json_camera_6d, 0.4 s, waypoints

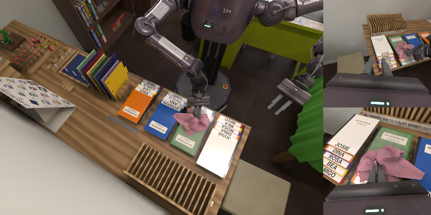R 195 52 964, 6 93 36, -100 3 7, 4. L 471 8 750, -55 74 38, -65 -67 36, 24. Base. Camera 950, -8 -43 -90
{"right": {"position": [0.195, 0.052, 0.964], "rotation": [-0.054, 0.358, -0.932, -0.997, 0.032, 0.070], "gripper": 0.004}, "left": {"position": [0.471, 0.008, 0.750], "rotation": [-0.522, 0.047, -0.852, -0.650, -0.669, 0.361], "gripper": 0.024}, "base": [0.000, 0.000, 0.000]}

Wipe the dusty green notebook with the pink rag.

{"right": {"position": [0.155, 0.122, 0.938], "rotation": [-0.052, 0.363, -0.930, -0.997, 0.035, 0.070], "gripper": 0.000}, "left": {"position": [0.471, 0.009, 0.750], "rotation": [-0.523, 0.046, -0.851, -0.649, -0.668, 0.363], "gripper": 0.024}, "base": [0.000, 0.000, 0.000]}
